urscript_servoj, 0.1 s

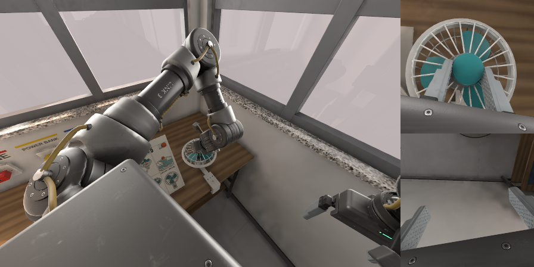R joints 127 23 -107 139 -63 21 -153, 356 -152 336, 0 0 -100, 0 100 0, 110. L joints 110 13 -143 129 -75 -17 84, 446 331 183, 26 50 -83, 89 -46 0, 40. Torso joints 809. Base. Head 40 45. Camera 114 53 708, 55 45 -70, 64 -77 0
servoj([2.2174, 0.4000, -1.8637, 2.4338, -1.0974, 0.3629, -2.6777]) # right
rq_move(0) # right
servoj([1.9192, 0.2190, -2.4916, 2.2588, -1.3030, -0.3019, 1.4632]) # left
rq_move(161) # left
set_torso([0.809])
set_base([0.000, 0.000, 0.0000])
set_head([0.6909, 0.7794])

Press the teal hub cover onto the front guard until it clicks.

servoj([2.2155, 0.3994, -1.8646, 2.4352, -1.0972, 0.3597, -2.6763]) # right
servoj([1.9215, 0.2220, -2.4903, 2.2593, -1.3035, -0.3007, 1.4599]) # left
rq_move(129) # left
set_base([0.000, 0.000, -0.0003])
